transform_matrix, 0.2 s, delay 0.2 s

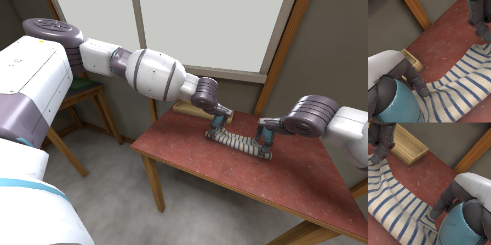R 739 17 909, 0 0 -100, 93 36 0, 43, tips 21 14 153, 21 101 155, 9 54 93. L 718 205 907, 0 0 -100, -99 10 0, 42, tips 22 -15 154, 21 -101 155, 9 -54 93. Base. Camera 231 52 1313, 65 47 -60, 59 -81 0
right matrix: -0.365 0.931 0.002 0.739 0.931 0.365 0.001 0.017 0.000 0.002 -1.000 0.909; gripper: 0.043; thumb: 0.021 0.014 0.153; index: 0.021 0.101 0.155; middle: 0.009 0.054 0.093
left matrix: -0.103 -0.995 -0.003 0.718 -0.995 0.103 -0.001 0.205 0.002 0.003 -1.000 0.907; gripper: 0.042; thumb: 0.022 -0.015 0.154; index: 0.021 -0.101 0.155; middle: 0.009 -0.054 0.093
base: 0.000 0.000 0.000

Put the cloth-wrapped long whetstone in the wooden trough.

right matrix: -0.352 0.936 -0.002 0.737 0.936 0.352 0.003 0.015 0.003 -0.001 -1.000 0.907; index: 0.021 0.101 0.154
left matrix: -0.093 -0.996 -0.001 0.716 -0.996 0.093 0.004 0.204 -0.004 0.001 -1.000 0.906; index: 0.021 -0.102 0.154
